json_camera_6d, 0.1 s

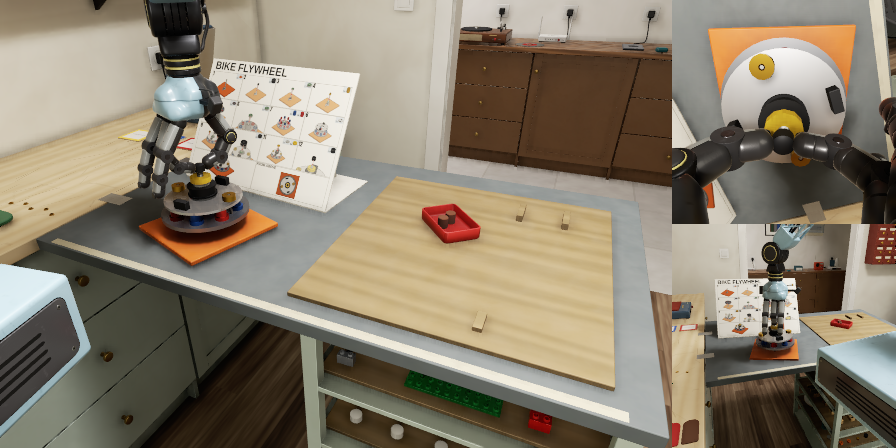R -259 -104 918, 2 88 47, -75 32 -58, 15, tips 0 -21 157, 30 95 177, 0 18 159, -30 96 176. Camera 474, -2 -88 -48
{"arm": {"position": [-0.259, -0.104, 0.918], "rotation": [0.662, 0.344, -0.666, -0.750, 0.324, -0.577], "gripper": 0.015, "thumb": [0.000, -0.021, 0.157], "index": [0.030, 0.095, 0.177], "middle": [0.000, 0.018, 0.159], "ring": [-0.030, 0.096, 0.176]}}

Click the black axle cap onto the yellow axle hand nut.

{"arm": {"position": [-0.259, -0.101, 0.920], "rotation": [0.662, 0.344, -0.666, -0.749, 0.325, -0.577], "gripper": 0.001, "thumb": [0.000, -0.018, 0.156], "index": [0.030, 0.095, 0.177], "middle": [0.000, 0.013, 0.157], "ring": [-0.030, 0.096, 0.176]}}
